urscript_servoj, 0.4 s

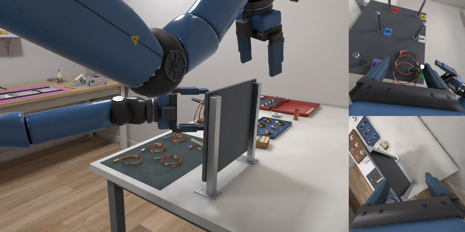R joints 1 54 77 3 -108 -156, 744 -219 1165, 39 5 -92, -36 -91 -20, 94. L joints -19 20 76 -105 22 16, 699 -89 1035, 76 -66 -1, 2 0 100, 90. Torso joints 709. Camera 126 -517 1227, 70 65 -29, 68 -73 0
servoj([0.0233, 0.9399, 1.3511, 0.0587, -1.8922, -2.7192]) # right
rq_move(0) # right
servoj([-0.3392, 0.3457, 1.3186, -1.8252, 0.3889, 0.2840]) # left
rq_move(11) # left
set_torso([0.709])

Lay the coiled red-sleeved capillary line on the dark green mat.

servoj([-0.3483, 0.3513, 1.3124, -1.8315, 0.3799, 0.2901]) # left
